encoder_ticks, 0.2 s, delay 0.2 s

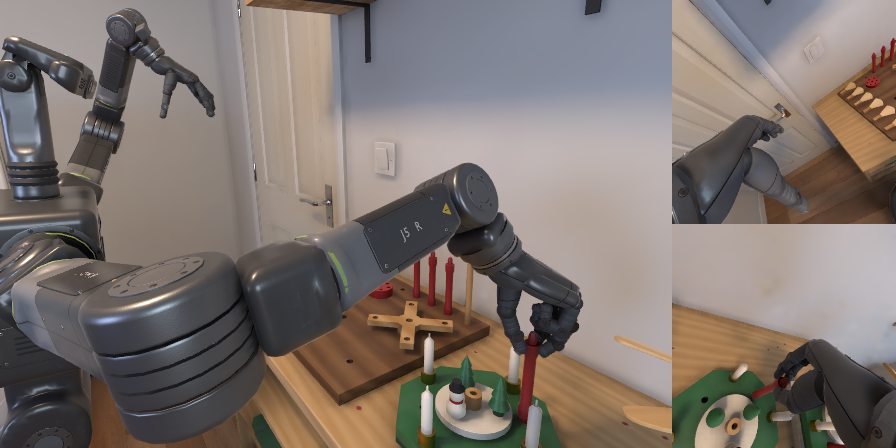R joints 125 72 -112 85 72 -68 45, 542 -530 147, 3 -2 -100, 87 -49 4, 10, tips 14 33 124, 24 57 126, 5 58 125, -10 40 57, -22 42 51. L joints 151 57 -79 95 104 -116 42, 330 303 452, 0 0 -100, -100 0 0, 96, tips 15 12 123, 21 -106 124, 4 -106 125, -13 -107 122, -28 -104 102. Torso joints 249. Base. Camera 113 -785 437, 49 83 -27, 86 -52 -4
3465,2868,769,3017,2863,1276,2562,10,14,33,124,24,57,126,5,58,125,-10,40,57,-22,42,51,3769,2696,1146,3128,3236,731,2531,96,15,12,123,21,-106,124,4,-106,125,-13,-107,122,-28,-104,102,249,0,0,2048

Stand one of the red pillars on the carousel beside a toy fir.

3453,2872,768,3021,2857,1287,2568,0,14,34,124,24,56,126,5,57,125,-10,40,58,-22,42,51,3769,2696,1146,3128,3236,731,2531,96,15,12,123,21,-106,124,4,-106,125,-13,-107,122,-28,-104,102,249,0,0,2048
